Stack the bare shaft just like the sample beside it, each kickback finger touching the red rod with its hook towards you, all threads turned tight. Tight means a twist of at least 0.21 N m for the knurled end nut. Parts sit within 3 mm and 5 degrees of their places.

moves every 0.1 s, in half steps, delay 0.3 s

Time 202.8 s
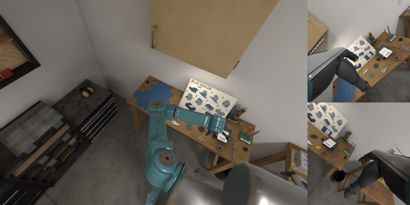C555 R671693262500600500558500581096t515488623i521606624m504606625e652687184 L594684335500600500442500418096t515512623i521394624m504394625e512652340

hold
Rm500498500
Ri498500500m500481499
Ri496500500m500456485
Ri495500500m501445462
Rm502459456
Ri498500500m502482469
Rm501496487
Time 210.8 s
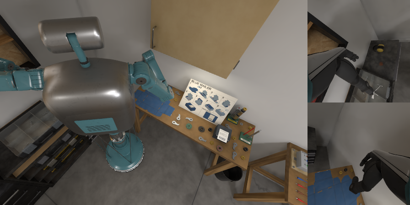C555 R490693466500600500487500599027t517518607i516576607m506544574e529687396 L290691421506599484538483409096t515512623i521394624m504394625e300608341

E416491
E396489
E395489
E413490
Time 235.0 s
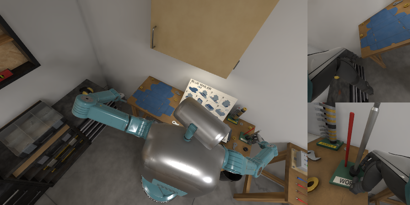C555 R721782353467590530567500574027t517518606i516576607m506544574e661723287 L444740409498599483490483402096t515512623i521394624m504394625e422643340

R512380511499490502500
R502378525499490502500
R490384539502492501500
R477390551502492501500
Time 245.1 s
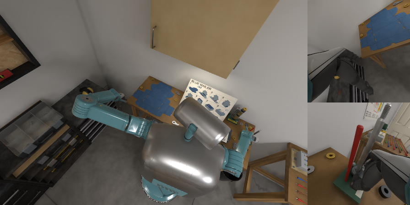C555 R718781355516591537592500460017t518525607i519567608m506545563e642739289 L445740409498599483490483402096t515512623i521394624m504394625e422643340

Rt500497500i500502499
Rt500496500i500502499
Rt499494499i499507499m500499504
Rt498497500i498505500m500499506
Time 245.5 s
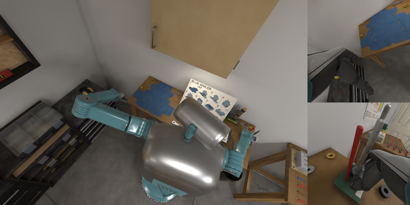C555 R718781355516591537592500460020t518523607i519569609m506545563e642739289 L445740409498599483490483402096t515512623i521394624m504394625e422643340

Rt498499500m500500507
Rt499500500m500500506
Rm500500505
Rm500500504
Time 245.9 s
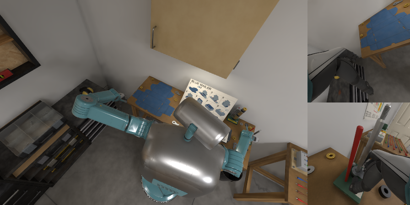C555 R718780355516591537592500460027t517518607i517575608m506544567e642739289 L445740409498599483490483402096t515512623i521394624m504394625e422643340

R492502491
R481504473498502499500m500500501
R465506470
R452504482500502500500
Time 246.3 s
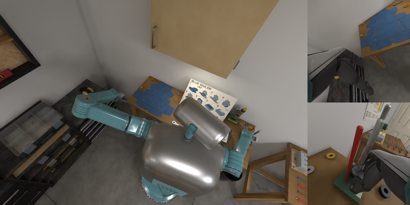C555 R718780355516591537592500460027t516518607i517575608m506544574e642739289 L445740409498599483490483402096t515512623i521394624m504394625e422643340

R448502502
R449502522
R459500538
R475500547e497500534
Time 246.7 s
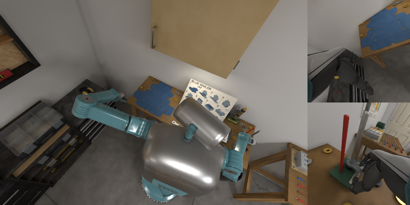C555 R710781350517591537591500459027t516518607i517575608m506544574e637742283 L445740409498599483490483402096t515512623i521394624m504394625e422643340

R489500543
R499500531
R501500517
R502500507
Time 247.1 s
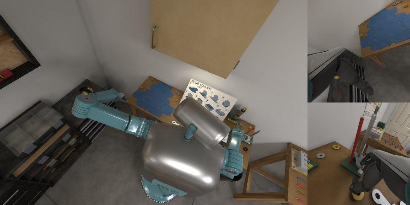C555 R702781358517591537591499459027t516518607i517575608m506544574e633744287 L444740409498599483490483402096t515512623i521394624m504394625e422643340

hold
hold
R495492482i500500499
R486482456502494501500
R476486424502482501500
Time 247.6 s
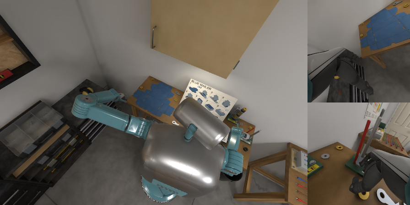C555 R702781361517591537591499458027t516518607i516575608m506544574e634743291 L444740409498599483490483402096t515512623i521394624m504394625e422643340

R474492403501470498500e491490365
R471492390501464498500i500500501
R470492386503462500500
R471496387503462500500
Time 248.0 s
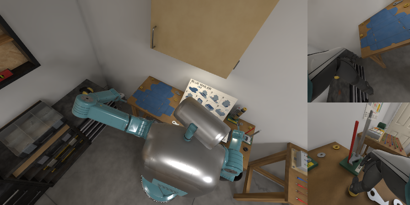C555 R699779352515591538593500464027t516518607i516575607m506544574e632744280 L445740409498599483490483402096t515512623i521394624m504394625e422643340

R473498394503464500500
R477502416502472501500e489426400
R483504440502480501500
R492506464502488501500
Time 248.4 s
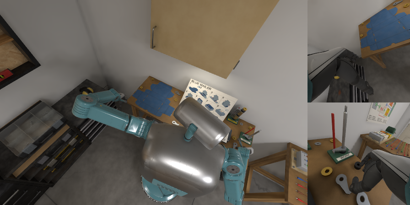C555 R693778328505590542600499491027t516518607i516575608m506544574e627735247 L445740409498599483490483402096t515512623i521394624m504394625e422643340

R497504482500494500500
R500502494
hold
hold
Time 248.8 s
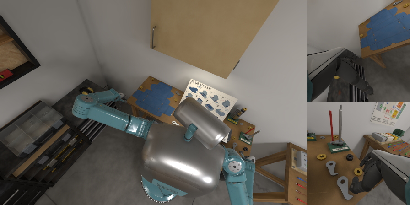C555 R689778315497590544600500507027t516518607i516575608m506544574e625723231 L445740409498599483490483402096t515512623i521394624m504394625e422643340

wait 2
R514516502
R529530504
R532536506502500501500
R524538505
